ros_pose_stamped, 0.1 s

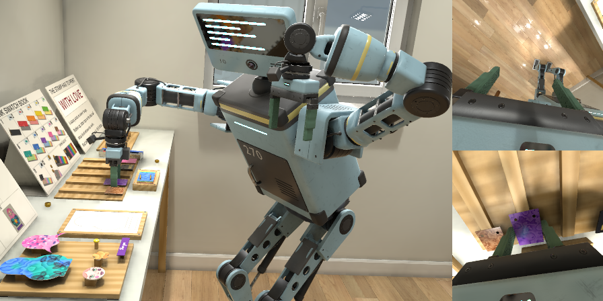R 508 -285 824, 0 0 -100, -51 -86 0, 53. L 327 338 1135, 0 0 -100, 0 -100 0, 110. Base. Camera 1059 1113 1378, -56 -78 -28, -82 56 7
right_pose: {position: {x: 0.5080, y: -0.2851, z: 0.8243}, orientation: {x: -0.964, y: 0.264, z: -0.002, w: 0.002}}
right_gripper: {position: 0.0533}
left_pose: {position: {x: 0.3269, y: 0.3384, z: 1.1346}, orientation: {x: 1.000, y: 0.000, z: 0.000, w: 0.001}}
left_gripper: {position: 0.1100}
base: {forward: 0.0000, left: 0.0000, turn_left: 0.000}

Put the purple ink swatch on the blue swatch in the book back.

right_pose: {position: {x: 0.5080, y: -0.2851, z: 0.8288}, orientation: {x: -0.965, y: 0.262, z: -0.002, w: 0.002}}
right_gripper: {position: 0.0492}
